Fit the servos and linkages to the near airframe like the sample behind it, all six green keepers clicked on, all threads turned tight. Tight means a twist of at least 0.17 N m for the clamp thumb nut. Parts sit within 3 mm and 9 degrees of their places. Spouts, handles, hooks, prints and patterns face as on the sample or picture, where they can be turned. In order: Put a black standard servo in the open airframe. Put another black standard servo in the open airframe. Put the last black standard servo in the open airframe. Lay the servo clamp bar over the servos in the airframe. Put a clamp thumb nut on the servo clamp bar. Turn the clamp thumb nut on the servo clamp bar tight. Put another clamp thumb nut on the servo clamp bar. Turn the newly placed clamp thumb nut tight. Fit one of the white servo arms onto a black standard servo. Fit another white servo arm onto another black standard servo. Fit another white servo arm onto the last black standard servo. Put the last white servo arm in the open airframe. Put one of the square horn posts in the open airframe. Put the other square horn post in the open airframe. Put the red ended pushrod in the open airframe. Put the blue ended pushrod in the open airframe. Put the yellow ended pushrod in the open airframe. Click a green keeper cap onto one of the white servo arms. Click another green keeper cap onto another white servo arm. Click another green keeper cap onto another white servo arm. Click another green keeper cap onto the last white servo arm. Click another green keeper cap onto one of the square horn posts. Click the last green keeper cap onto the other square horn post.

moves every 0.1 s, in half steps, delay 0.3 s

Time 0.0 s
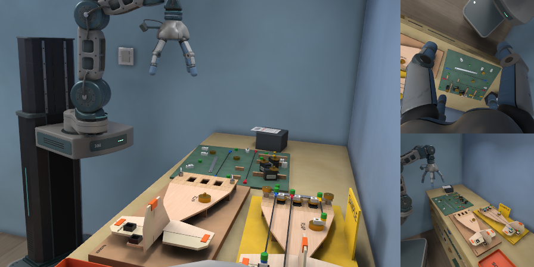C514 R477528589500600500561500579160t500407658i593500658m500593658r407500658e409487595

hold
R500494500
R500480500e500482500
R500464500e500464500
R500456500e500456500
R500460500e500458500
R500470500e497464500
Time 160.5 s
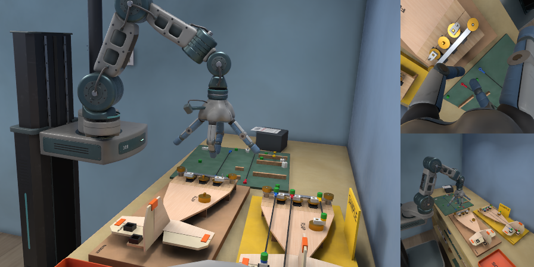C514 R514584544500600500529500596021t500480658i624500638m500520657r376500638e453481544

R495512605
R496514606
R496514606
R493512606
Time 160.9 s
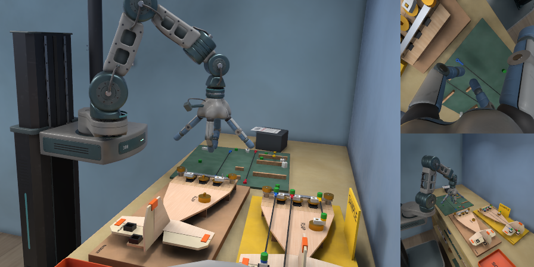C514 R513587567500600499528501596021t500480658i624500638m500520657r376500638e455480552

R493512606503498500500
R493512606
R496512606500498500500e526516553
R495512605
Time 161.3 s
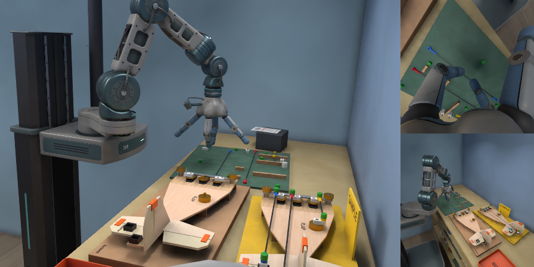C514 R512590590500600499528501596021t500480658i624500638m500520657r376500638e461481562

R493512606
R496512606
R495514605502498499500
R495518595
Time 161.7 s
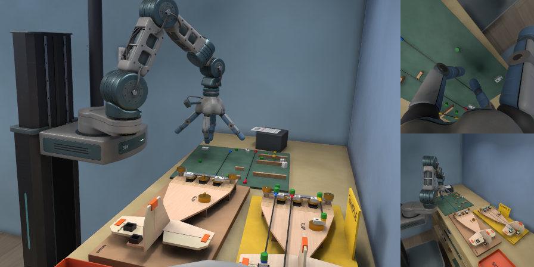C514 R511592613500600499527501596021t500480658i624500638m500520657r376500638e467484574

R495524579
R497532552
R500534526
R500522507
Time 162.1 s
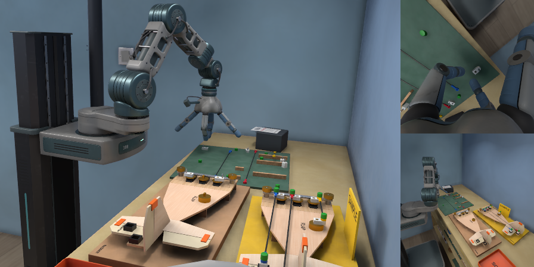C514 R510596635500600499526501597021t500480658i624500638m500520657r376500638e472488589

hold
R499500498
hold
hold
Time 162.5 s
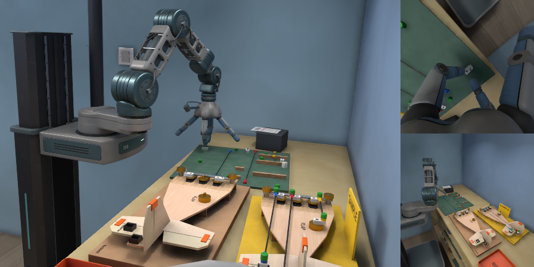C514 R510602640500600500526500597021t500480658i624500638m500520657r376500638e476491596

hold
R500512500
R499526498
R499530498500498500500
R499526498
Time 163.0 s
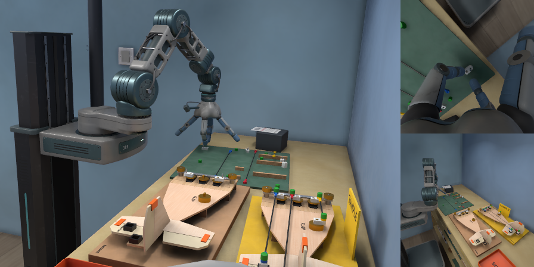C514 R510601640500600500526500597021t500480658i624500638m500520657r376500638e475491595

R500516500
hold
hold
Rt500505500m500495500
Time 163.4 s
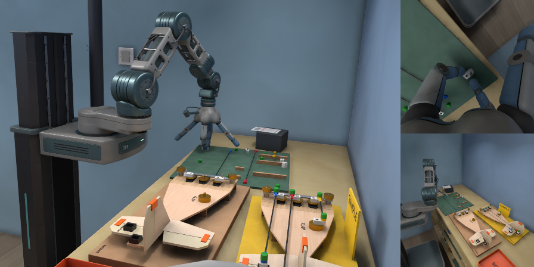C514 R510607640500600500525500597021t500480658i624500638m500520657r376500638e477493598

hold
Rt500506500m500495500
R500502500t500506500m500495500
Rt500506500m500495500
Rt500502499m500498499
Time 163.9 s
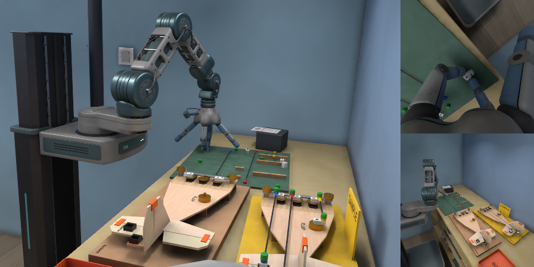C514 R510608640500600500525500597015t500483658i624500638m500517657r376500638e477494598

Rt500502498i499500501m500498498r502500501
Ri498500502r502500502
Rr503500503
Ri498500502r504500504
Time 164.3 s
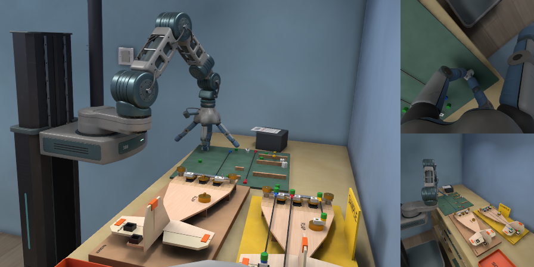C514 R510607639500600499525500597010t500486659i624500638m500515658r376500638e477493598

hold
Rr501500500
hold
R500490500
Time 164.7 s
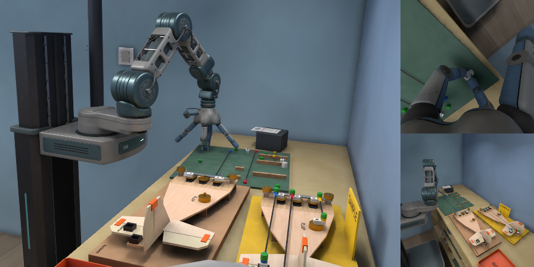C514 R510608640500600500525500597010t500485658i622500640m500515657r379500641e477494598

R499468498
R498452481
R500450454
R500458427
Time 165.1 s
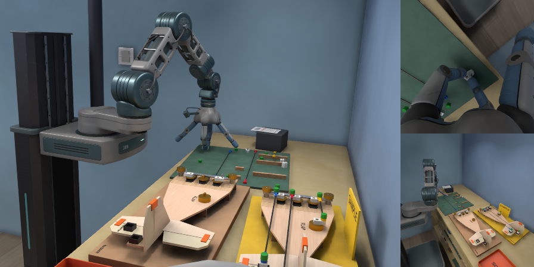C514 R510606640500600500525500597010t500485658i621500641m500515657r380500642e477493598

R496470407
R496480397
R498484393498502501500
R498486393
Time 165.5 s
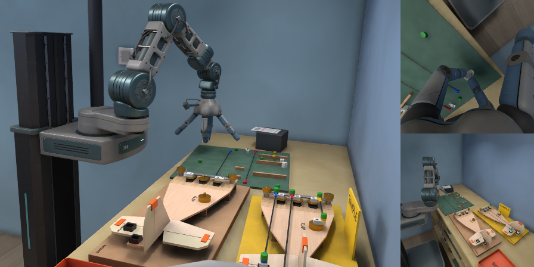C514 R510596628501600500525500597010t500486658i621500641m500515657r380500642e472487588

R497486394
R497486394
R497486394500502500500
R498488396
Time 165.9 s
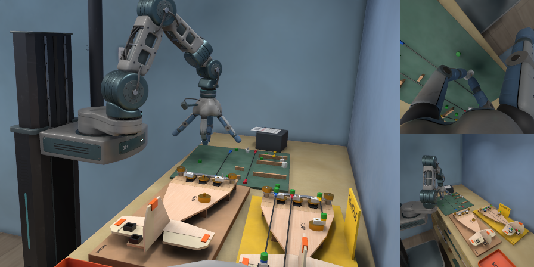C514 R509593605500600500526500597010t500486658i621500641m500515657r380500642e465482573

R497488394
R497486394
R500486394
R497488394498502501500e472504461
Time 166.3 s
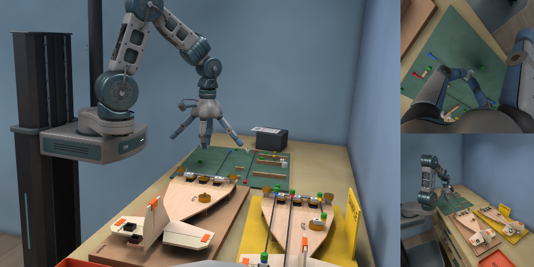C514 R508590582501600500526499596010t500486658i621500641m500515657r380500642e457480560

R497486394
R497486394
R500486394
R498488396
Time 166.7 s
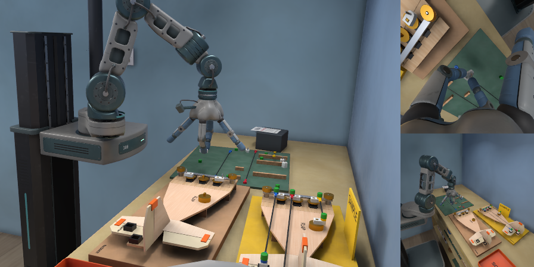C514 R507587559500600500527500596010t500486658i621500641m500515657r380500642e450479551

R497486394
R497492401500502500500
R497504414
R498520438
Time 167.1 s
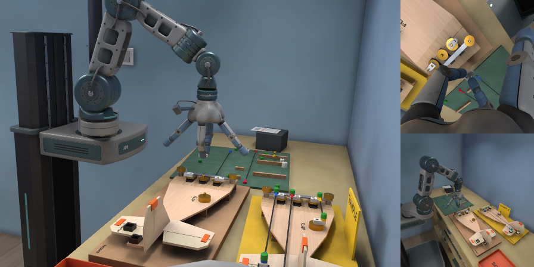C514 R506584536500600500527500596010t500486658i621500641m500515657r380500642e446480543

R500534470
R501532492
hold
hold
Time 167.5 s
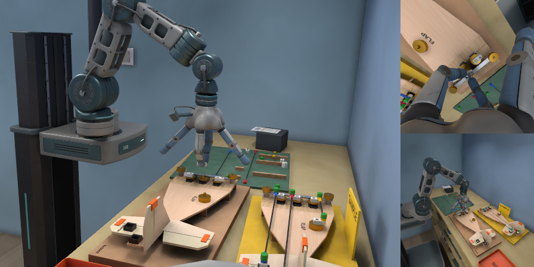C514 R505586520500600501528499596010t500486658i621500641m500515657r380500642e447481537

hold
R501506502
R501510502
R500514500
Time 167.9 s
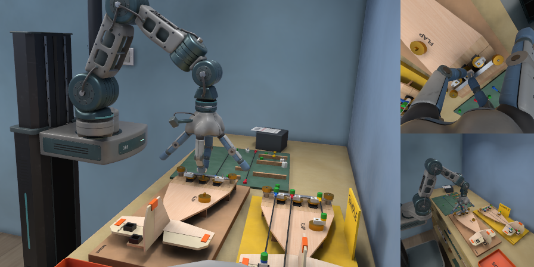C514 R505589519500600500528500596010t500486658i621500641m500515657r380500642e449482536

R500516500
R500516500
R502514499
R500510500
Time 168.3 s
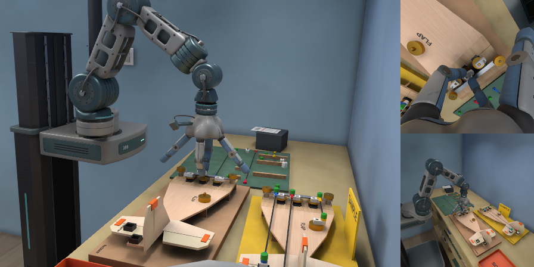C514 R505592519500600500528500596010t500486658i621500641m500515657r380500642e450483536

hold
hold
hold
Rt500501500m500498500
